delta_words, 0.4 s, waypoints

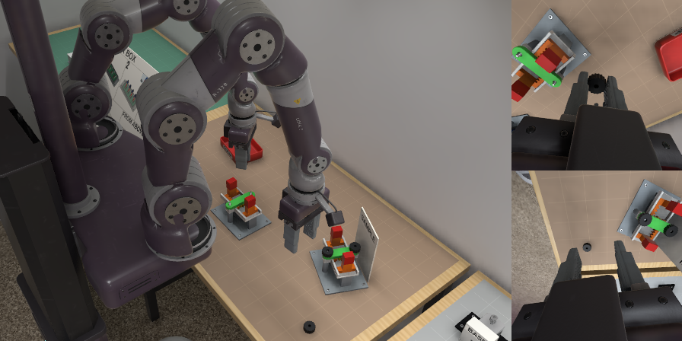R 102 813 746, -1 100 0, 72 0 70, 47. L -22 886 1086, 0 100 1, 24 -1 97, 25. Base. Camera 1001, 1 65 76, 100 -1 0

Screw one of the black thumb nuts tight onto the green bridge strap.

R near 1 tipaway 0 L left 23 up 20 near 95 ccw 1 tipleft 1 close 25 B500500500
